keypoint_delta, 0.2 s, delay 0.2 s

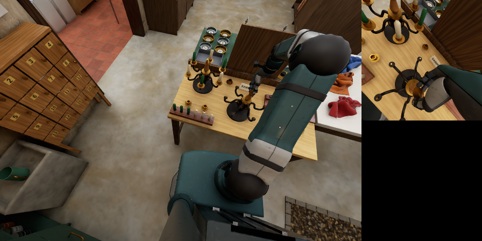R 413 651 499, -13 80 -59, 18 60 78, 26, tips 14 26 124, 24 68 125, 6 66 124. Base. Camera 886, 0 90 43, 100 0 0

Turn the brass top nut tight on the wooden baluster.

R553501457384508610414491558t503515496i499493498m500499499 B500500500
